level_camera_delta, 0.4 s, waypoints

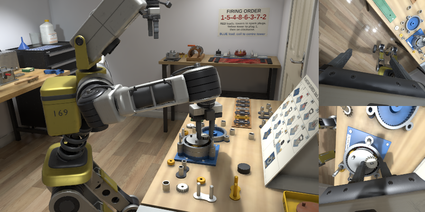R 158 466 934, 1 100 0, 97 -1 25, 38. L -33 137 1342, 0 100 0, 24 0 -97, 110. Base. Camera 1366, -1 35 94, 100 3 0

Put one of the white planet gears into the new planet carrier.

R499500499500500500515 L500500500 B500500500
